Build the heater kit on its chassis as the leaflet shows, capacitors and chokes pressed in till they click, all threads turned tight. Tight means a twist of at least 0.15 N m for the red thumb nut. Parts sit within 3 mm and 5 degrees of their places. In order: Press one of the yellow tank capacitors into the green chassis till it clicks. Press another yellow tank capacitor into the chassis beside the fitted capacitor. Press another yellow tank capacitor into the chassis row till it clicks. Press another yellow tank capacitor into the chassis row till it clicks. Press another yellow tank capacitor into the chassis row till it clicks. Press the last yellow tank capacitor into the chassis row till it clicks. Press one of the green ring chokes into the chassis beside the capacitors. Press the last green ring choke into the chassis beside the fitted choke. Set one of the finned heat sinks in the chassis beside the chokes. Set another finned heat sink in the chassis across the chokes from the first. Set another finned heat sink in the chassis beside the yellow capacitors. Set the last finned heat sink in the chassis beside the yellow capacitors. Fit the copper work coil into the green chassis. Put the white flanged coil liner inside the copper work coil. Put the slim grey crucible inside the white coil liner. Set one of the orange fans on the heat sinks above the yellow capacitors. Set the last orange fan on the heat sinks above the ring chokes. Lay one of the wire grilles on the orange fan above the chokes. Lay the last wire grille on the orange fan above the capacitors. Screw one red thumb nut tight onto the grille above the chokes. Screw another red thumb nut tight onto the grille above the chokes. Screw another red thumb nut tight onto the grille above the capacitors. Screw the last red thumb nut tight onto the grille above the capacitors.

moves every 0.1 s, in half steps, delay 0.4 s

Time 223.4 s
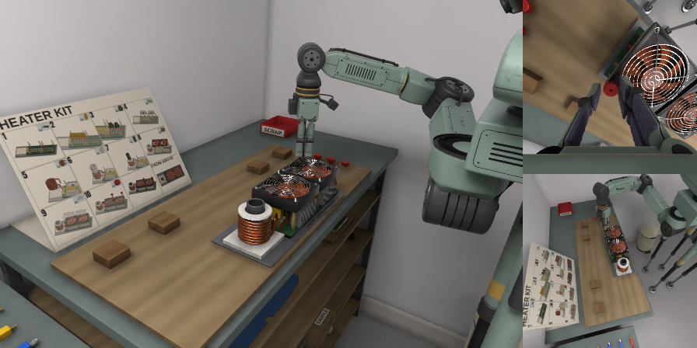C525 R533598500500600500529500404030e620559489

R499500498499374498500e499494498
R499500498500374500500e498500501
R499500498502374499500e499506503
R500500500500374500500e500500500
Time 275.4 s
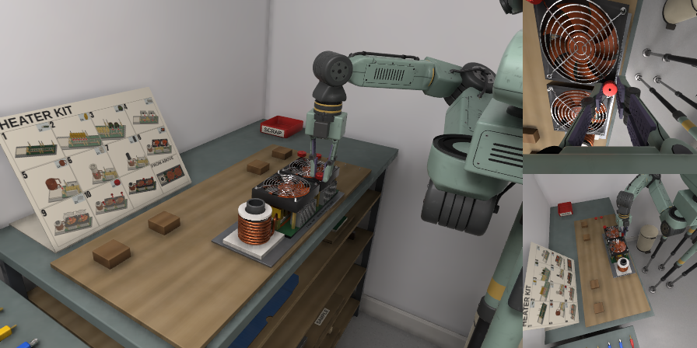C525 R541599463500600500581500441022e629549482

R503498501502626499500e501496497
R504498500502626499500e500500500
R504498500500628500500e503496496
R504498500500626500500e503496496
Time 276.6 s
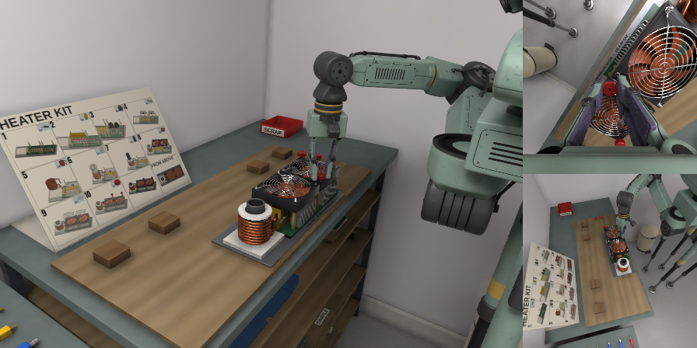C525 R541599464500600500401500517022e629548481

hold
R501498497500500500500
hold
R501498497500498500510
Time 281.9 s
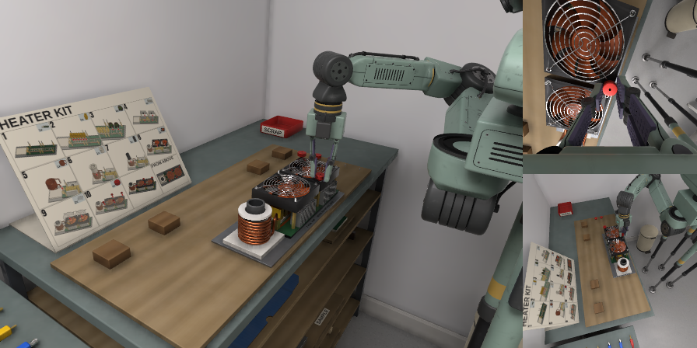C525 R541599463500600500587500451022e628549482

R503498501500624500500e502498499
R503498501500624500500e501496497
R504498500500622500500e502502499
R504498500500624500500e500504500
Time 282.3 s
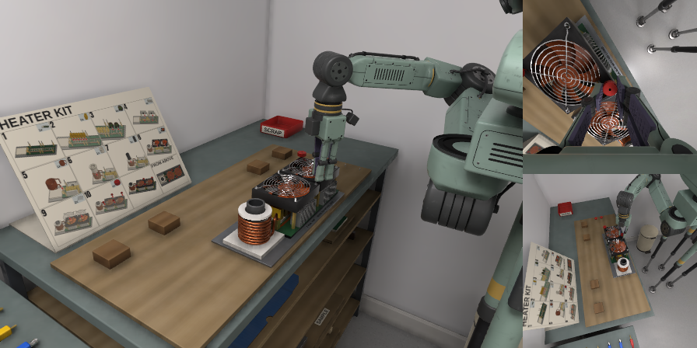C525 R541599463500600500520500402022e629550482

R504498500499622498500e501496497
R504498500499622498500e501496497
R504498498500624500500e500500500
R504498498500624500500e499504503
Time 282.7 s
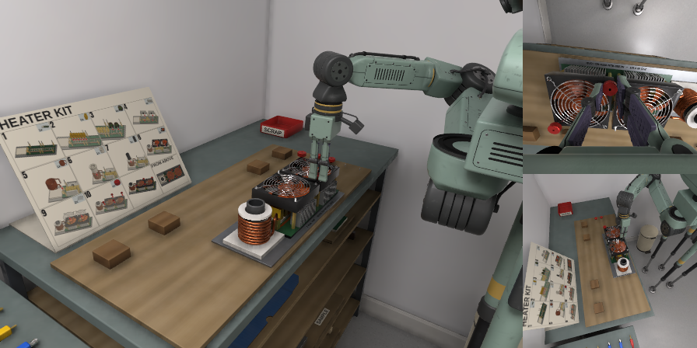C525 R541599464499600500437500422022e629550482

R504498498500626500500e501496497
R503498496499626498500e502492495
R501498497499616498500e500498500
R501498497500578500500e498508505
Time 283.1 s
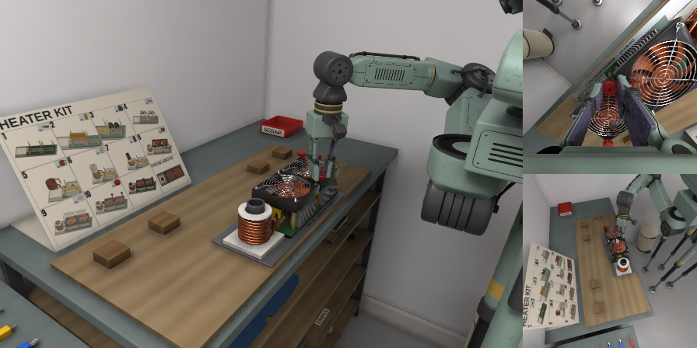C525 R541599464500600500400500497022e629549482

hold
R502498499500508500500
hold
R502498499500502500512
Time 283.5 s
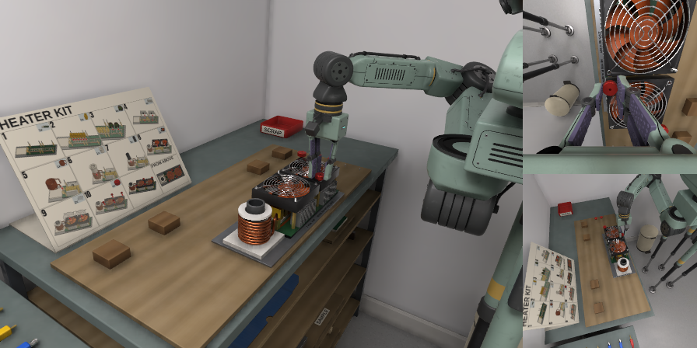C525 R541599463500600500429500571022e629549482

hold
hold
R500500500
hold
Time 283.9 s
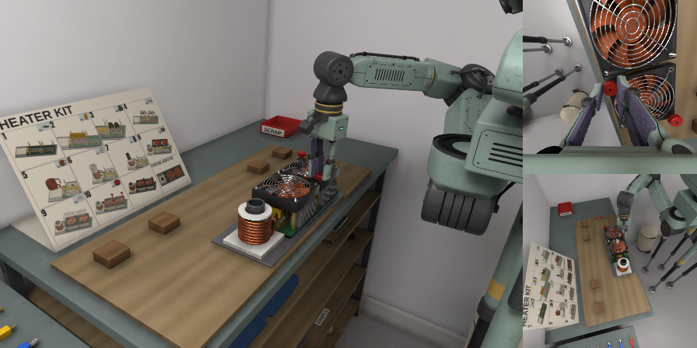C525 R541599463500600500434500575022e629550482

hold
hold
hold
R500484500
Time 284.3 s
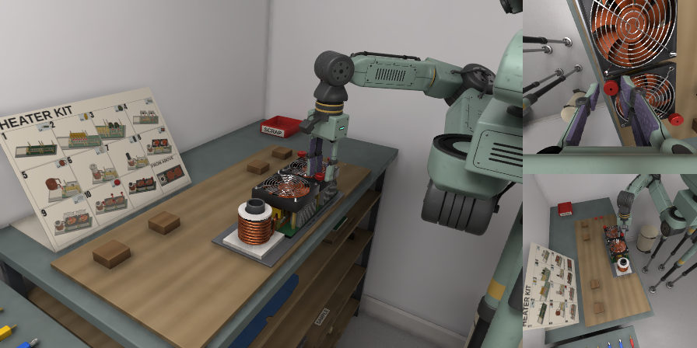C525 R541599463500600500434500575034e629550482

R501468502500498500500
R504462513500486500500
R508468530500472500500
R513478554499452498500
R518488574499434498500e515534508
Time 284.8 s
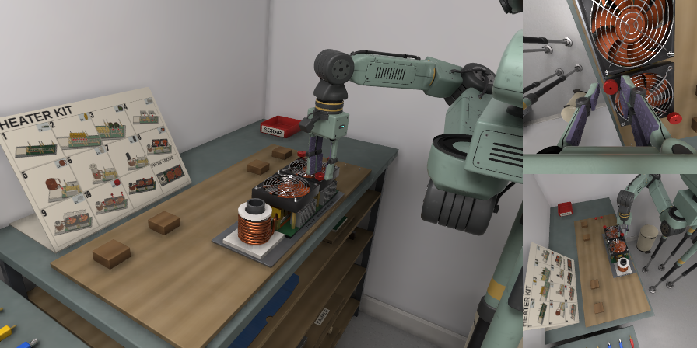C525 R541596463500600501434500575034e629549482

R522498583500422500500e522526500
R525504588500416500500e527510491
R526508590500416500500e527498487
R523512589502418499500e520500490
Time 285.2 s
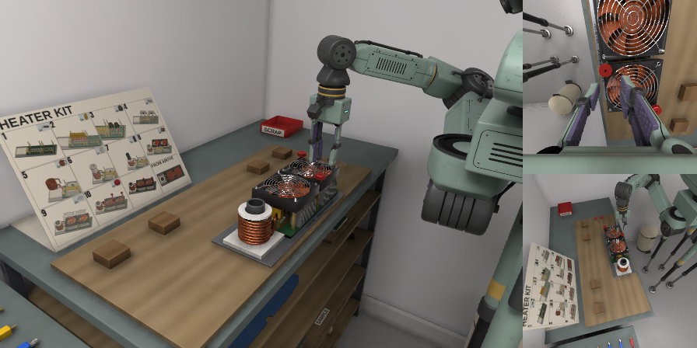C525 R544591473500600500414500551034e630554483

R524514591503416501500e516502492
R524516586502416499500e510508497
R524518586502418499500e505502497
R523520589502418499500e501518506
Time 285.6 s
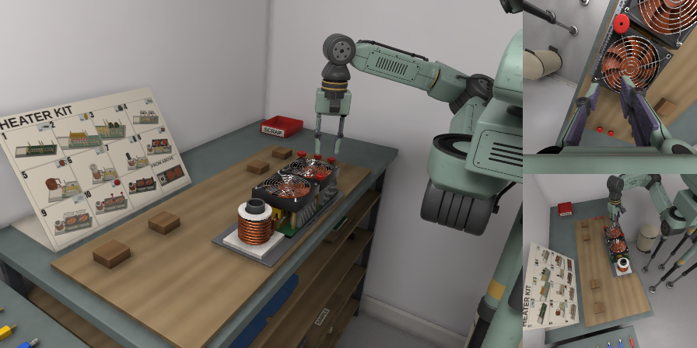C525 R549592491500600499400500496034e635555482

R523522589501416502500e499506503
R522526587501416502500e496510506
R524526586503418501500e492520511
R523530584502418499500e487528515
